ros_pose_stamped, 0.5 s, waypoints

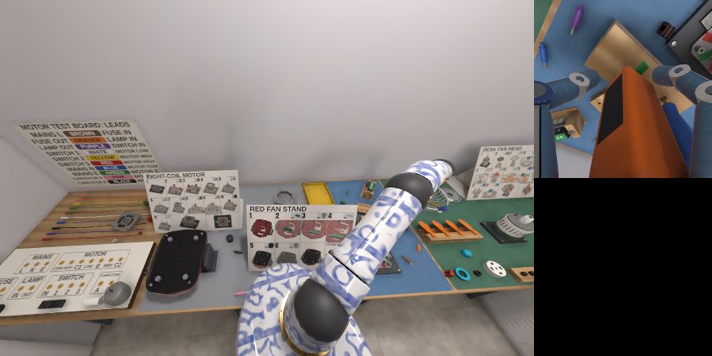R 299 -568 941, -3 2 -100, 4 100 2, 60, tips 0 -35 146, 36 20 146, -34 18 146. Base. Head -15 45. Camera 18 130 1612, 68 -18 -71, -26 -97 0
pose: {position: {x: 0.2995, y: -0.5681, z: 0.9410}, orientation: {x: -0.022, y: -1.000, z: -0.011, w: 0.013}}
gripper: {position: 0.0601}
thumb: {thumb_x: 0.0000, thumb_y: -0.0349, thumb_z: 0.1462}
index: {index_x: 0.0356, index_y: 0.0203, index_z: 0.1462}
middle: {middle_x: -0.0340, middle_y: 0.0176, middle_z: 0.1460}
base: {forward: 0.0000, left: 0.0000, turn_left: 0.000}
head: {pan: -0.263, tilt: 0.787}

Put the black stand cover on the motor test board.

pose: {position: {x: 0.2995, y: -0.5682, z: 0.9485}, orientation: {x: -0.022, y: -1.000, z: -0.011, w: 0.013}}
gripper: {position: 0.0634}
thumb: {thumb_x: 0.0000, thumb_y: -0.0397, thumb_z: 0.1467}
index: {index_x: 0.0343, index_y: 0.0199, index_z: 0.1464}
middle: {middle_x: -0.0348, middle_y: 0.0195, middle_z: 0.1468}
base: {forward: 0.0002, left: -0.0002, turn_left: 0.000}
head: {pan: -0.260, tilt: 0.786}
